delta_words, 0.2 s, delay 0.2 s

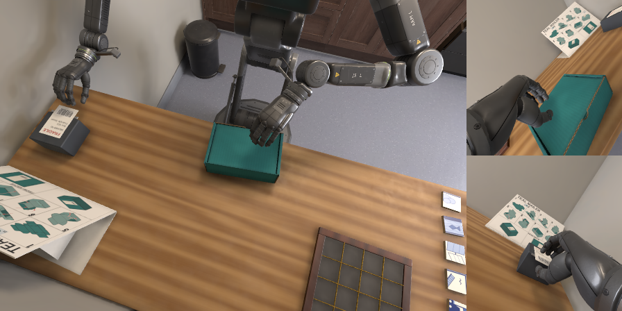R -520 677 506, -13 70 -70, -24 -71 -66, 32, tips 15 26 123, 21 71 125, 4 74 125, -12 73 122, -27 76 109. L 84 633 351, -27 93 -26, 65 38 66, 23, tips 15 -27 124, 21 -65 125, 4 -66 125, -13 -63 122, -27 -65 109. Base. Camera 1590, 1 91 41, 100 -1 0

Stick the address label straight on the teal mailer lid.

R left 18 down 6 away 12 tipnear 4 cw 2 tipleft 5 close 1t500501500i500497500m500498500r500497500l500496500 L right 18 down 5 near 37 tipaway 1 cw 11 tipright 2 close 12t500495500i500507500m500508500r500506500l500507500 B500500500
